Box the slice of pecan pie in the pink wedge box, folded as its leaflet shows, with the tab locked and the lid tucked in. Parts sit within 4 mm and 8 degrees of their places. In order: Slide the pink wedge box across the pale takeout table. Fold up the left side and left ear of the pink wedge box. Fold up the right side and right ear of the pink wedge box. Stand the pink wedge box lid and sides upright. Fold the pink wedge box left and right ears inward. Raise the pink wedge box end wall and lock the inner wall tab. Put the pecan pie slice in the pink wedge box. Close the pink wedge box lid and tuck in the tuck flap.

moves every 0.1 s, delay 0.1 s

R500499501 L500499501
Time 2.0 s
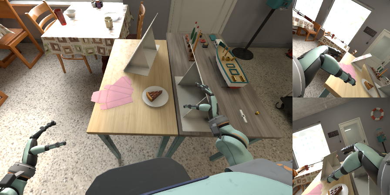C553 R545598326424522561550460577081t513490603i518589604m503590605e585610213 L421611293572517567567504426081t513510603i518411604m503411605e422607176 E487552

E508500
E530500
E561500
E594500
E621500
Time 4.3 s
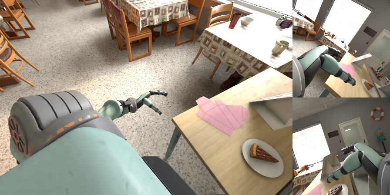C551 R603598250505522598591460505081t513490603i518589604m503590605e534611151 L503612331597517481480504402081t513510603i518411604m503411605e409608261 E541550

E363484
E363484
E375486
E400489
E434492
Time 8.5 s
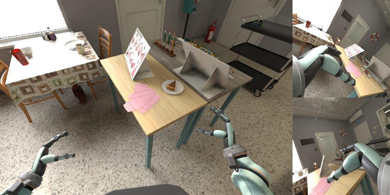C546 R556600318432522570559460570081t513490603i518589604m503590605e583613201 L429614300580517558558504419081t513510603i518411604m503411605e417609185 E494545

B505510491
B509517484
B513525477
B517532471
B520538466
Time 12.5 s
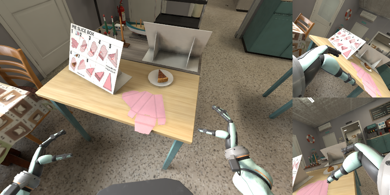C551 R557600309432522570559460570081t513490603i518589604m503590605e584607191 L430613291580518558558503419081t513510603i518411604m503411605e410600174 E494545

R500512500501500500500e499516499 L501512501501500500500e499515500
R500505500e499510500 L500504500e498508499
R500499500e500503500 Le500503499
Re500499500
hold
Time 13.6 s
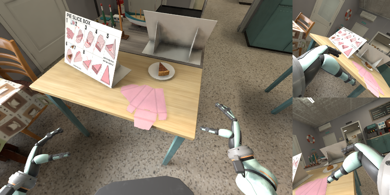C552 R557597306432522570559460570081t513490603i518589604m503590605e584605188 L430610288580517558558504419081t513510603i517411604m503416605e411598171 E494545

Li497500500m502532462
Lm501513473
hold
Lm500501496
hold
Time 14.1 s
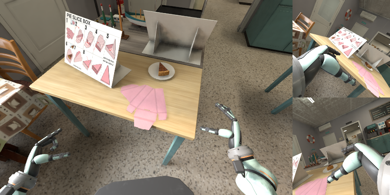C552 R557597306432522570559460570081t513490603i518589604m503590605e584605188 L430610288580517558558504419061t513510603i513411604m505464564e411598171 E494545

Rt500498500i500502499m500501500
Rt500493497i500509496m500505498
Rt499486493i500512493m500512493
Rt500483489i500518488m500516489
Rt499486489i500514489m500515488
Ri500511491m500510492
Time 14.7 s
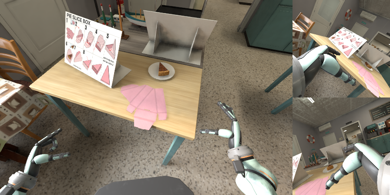C552 R557597306432522570559460570081t512477597i518600599m503601599e584605188 L430610288580517558558504419060t513511603i513411604m505464563e411598171 E494545

Ri500507493
Ri500502497
Rt501500500i500496502m500499501 Lt500499500i500501500
R495501505500498495500t501504504i500492506m500495504 L506502508501505502500t500495501i500504501
R487504511500495488500i500494504 L514506518502511506500t500495501i500506501
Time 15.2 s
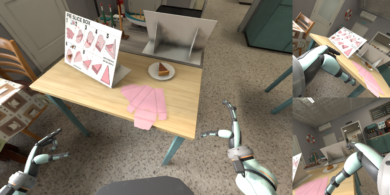C552 R557597306432523570558459570081t512469590i518608592m503610592e584606189 L430610288580517557557504418059t513510603i513412604m505464563e410599173 E494545

R483506515499494485500t501504503i500495504m500495504 L517508524502514508500t500492501i500508501
R482506516499493484500m500495504 L518509526501515508500i500507500
R482505516500493484500t500502502i500498502 L518509525501515508500t500495500i500506500
R482505515500493483500t500502502 L518508524502515508500t500496500i500506500
R483505514499494483500t500502501 L518508524502515508500t500496500i500506500
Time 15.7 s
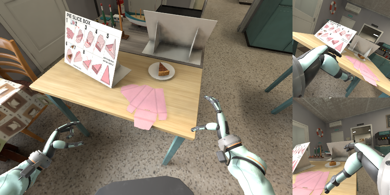C552 R548601313433541562538446576081t513474594i518602597m503602598e588611199 L440615299589526537534513407045t513501605i513423605m505464563e401605189 E494545

R483505514499494484500t500503502i500496502m500498501 L519508524502515509500t500495500i500506500
R482505514499493484500t500502501i500499500m500500499 L519508523502515509500t500496500i500506500
R482505514499493484500t500501500i500501499m500501499 L518509523501515508500t500496500i500506500
R482505514500493484500 L517512519501515508500t500496500i500505500
R482505514500493484500 L516517512502515508500i500505500
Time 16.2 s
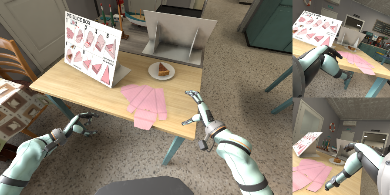C552 R537606322443563553507440579081t513478596i518601597m503602598e592616220 L451622313591540508500520402033t513494605i513433605m505464563e395609218 E494545

R481505513499493484500 L515521507502515509500t500496500i500505500
R481505513499494484500 L514524503502514509500t500496500i500505500
R482504514500493483500 L513524501502514508500t500496500i500504500
R482505514500493483500 L511523501502513507500t500495500i500504500
R481505513499493484500 L508516501501509505500t500495500i500504500
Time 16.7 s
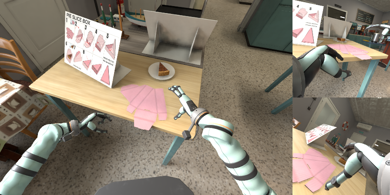C552 R527610330460579546477443579081t513478596i518601597m503602597e592617241 L459636315583554485470522407024t513488605i513440605m505464562e398611232 E494545

R481505513499493484500 L505508500501505503500t500495500i500504500
R481505513500494484500 Lt500495500i500504500
R481505513500494484500 L500499498500500501500t499495500i499504500
R481505513499493484500 Lt500495500i500504500
R481505514499493484500 Lt500495500i500505500
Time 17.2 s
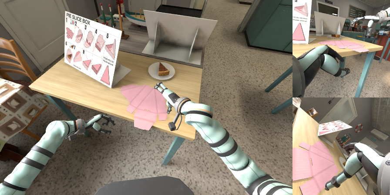C552 R518614337479588542454453575081t513478596i518601597m503602597e589616257 L461640315580557480463521410015t513482605i513445605m505464562e399611234 E494545

R482506514500493484500 Lt500495500i500505500
R484507514500493484500 Lt500495500i500505500
R488510515499494485500 Lt500495500
R493512516499494485500 Lt500495500
R496513517500493484500 Lt500495500
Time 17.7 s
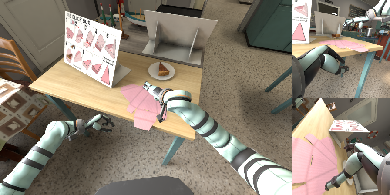C552 R509620346504592539431474568081t513478596i518601597m503602597e580609277 L461640315580557481463521410004t513474605i513452605m505464562e399611233 E494545

R496514517500493484500 Lt500496499i501504499
R497513517500494485500 Lt500499500i500501500
R498512515500494486500 Lt500499500i500499500
R498508510500496490500
R499503505500498495500 Li500499500
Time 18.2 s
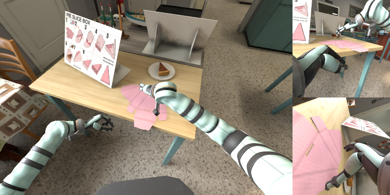C552 R508628355525588541419495559081t513478596i518601597m503602597e576604285 L461640315580557481463521410000t513470605i514453605m505464562e399611233 E494545

R500500501500499498500
hold
hold
L501499500
hold
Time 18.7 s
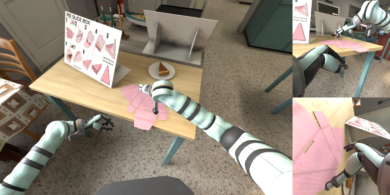C552 R507629357528587541418499557081t513478596i518601597m503602597e575603287 L461640315580557481463521410000t513470605i514453605m505464563e399611233 E494545

R501498499
R501497499
hold
hold
R501511499
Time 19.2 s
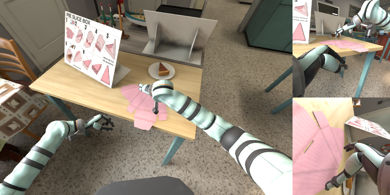C552 R507629357528587541418499557081t513478596i518601597m503602597e575603287 L461640315580557481463521410000t513470605i514453605m505464563e399611233 E494545

R501523499
R501519498
R501509498
R500502494
R500500489
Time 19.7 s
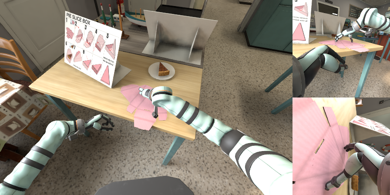C552 R507636356528587542418499557081t513478596i517602596m503602597e575605285 L461640315580557481463521410000t513470605i514453605m505464563e399611234 E494545

R499499481500501500500i502499501
R497499474500503500500
R496500467499503500500i502498501
R496500462499503500500t501499500
R496500460500503499500
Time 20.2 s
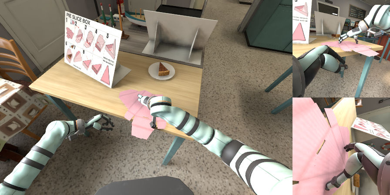C552 R506636341529587540421498561081t512478596i517602596m503602597e575612275 L461640315580557481463521410000t513470605i514453605m505464563e399611234 E494545

R496499463500502499500
R497500475i502498502
R498500487
Rt502500501
Rt502500500i502497501
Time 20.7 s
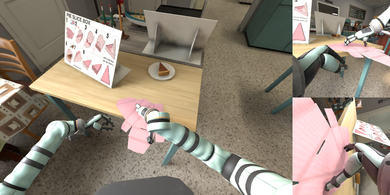C552 R504636330530587540422498562081t512477596i517602597m503602597e574616268 L461640315580557481463521410000t513470605i514453605m505464563e399611234 E494545

hold
Rt500501500
R501498499t501501500
R501485499i503497502e497499505
R501474499500501501500t501502502i501497503m500498502e494498506
R502480499499505506500t500505503i499497502m500496503
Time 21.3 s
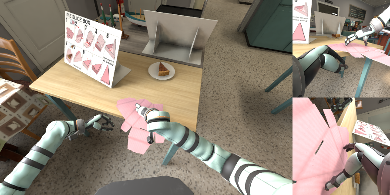C552 R504634330530587540422499562081t513477596i519600597m503602597e573616269 L461640315580557481463521410000t513470605i514453605m505464563e399611234 E494545

R504491500498509511500t499504503i498496503m500495504
R504497500498510514500t499504502m500495503
R504498500499510514500
R505498501499510514500t500503501i500495502m500497501
R504498501498510515500t500514504i500489503m500494501
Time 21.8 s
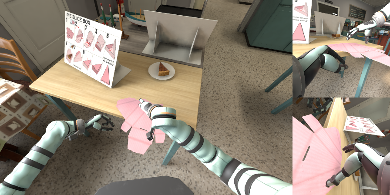C552 R505629330517593533434486573081t512483600i518596601m503596602e572618264 L461640315580557481463521410000t513470605i514453605m505464563e399611234 E494545

R504498500498510514500t501500500i500501499m500501500
R504499500499510514500t500496498
R504499500499510514500t500494498m500503499
R505498500498510514500t500497499
R505499500498510514500e500504487
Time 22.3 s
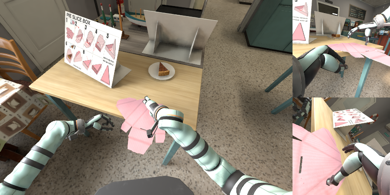C552 R506629331495596528457473586081t513484600i518595601m503596602e572621255 L461640315580557481463521410000t513470605i514453605m505464563e399611234 E494545

R504499499499510514500e500504486
R504498499499510515500e497504484
R504499500498511515500e495503484
R504499500498511514500e496503485
R505499500499510514500e500502488
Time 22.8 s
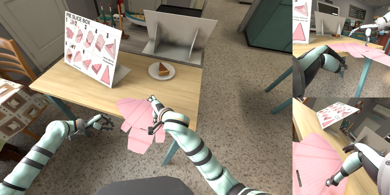C552 R508629331473592527484468593081t513483600i518595601m503596602e571623246 L461640315580557481463521410000t513470605i514453605m505464563e399611234 E494545

R504500499499510514500e504501491
R504499499498510514500e501501490
R504499499498510514500e500501490
R504499499499510514500e502500491
R504500500499510514500e503500492
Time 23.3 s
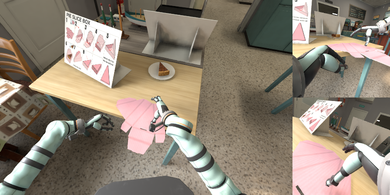C552 R509628331455584531511470595081t513483600i518595601m503596602e572624241 L461640315580557481463521410000t513470605i514453605m505464563e399611234 E494545

R504500500498510515500e503500493
R504500499498510515500e502500493
R503499499499510514500e500500493
R503499499499510514500e499501493
R503499499498510514500e498501493
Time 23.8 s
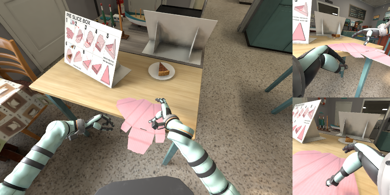C552 R510628332441571538534479592081t513483600i518595601m503596602e573624237 L461640315580557481463521410000t513470605i514453605m505464563e399611234 E494545

R503499499498510514500e497500493
R503501499499510514500e497500493 L502498500
R502510499499506508500 L513499504
R501517499 L524499507500499500500
R501515499 L530498503
